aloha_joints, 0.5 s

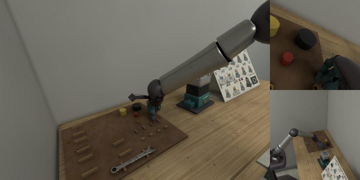R joints 0 45 25 85 -69 44 91, 663 103 5, 0 -1 -100, 89 -46 0, 12, tips 17 28 107, 18 66 108, 7 43 74, -10 40 66, -21 39 59. Torso joints 595. Base. Camera 183 429 417, 82 -42 -40, -48 -87 -9
[0.004, 0.790, 0.428, 1.484, -1.212, 0.764, 1.582, 0.12, 0.017, 0.028, 0.107, 0.018, 0.066, 0.108, 0.007, 0.043, 0.074, -0.010, 0.040, 0.066, -0.021, 0.039, 0.059, 0.595, 0.000, 0.000, 0.000]

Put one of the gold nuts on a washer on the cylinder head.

[0.010, 0.794, 0.439, 1.484, -1.221, 0.769, 1.585, 0.04, 0.017, 0.033, 0.107, 0.018, 0.061, 0.108, 0.007, 0.043, 0.073, -0.010, 0.040, 0.066, -0.021, 0.040, 0.059, 0.595, 0.000, 0.000, 0.000]
